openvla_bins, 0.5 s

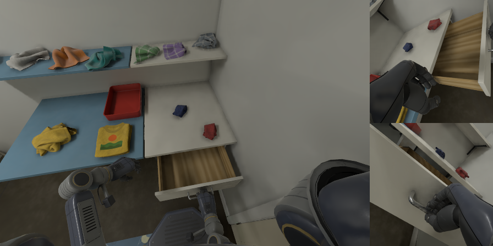R 79 390 737, -7 23 97, -16 -96 22, 0, tips 15 40 123, 22 53 125, 4 53 125, -12 56 121, -27 53 109. L -230 232 631, 6 55 83, -64 66 -39, 23, tips 15 -28 124, 21 -66 125, 4 -66 125, -12 -66 121, -28 -68 109. Base. Head -10 52. Camera 1490, -1 -61 -79

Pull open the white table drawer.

130 136 122 128 128 128 0 128 128 128 129 130 129 128 128 128 128 128 128 129 129 128 128 128 128 128 128 128 63 128 128 128 128 128 128 128 128 128 128 128 128 128 128 128 128 128 128 128 128
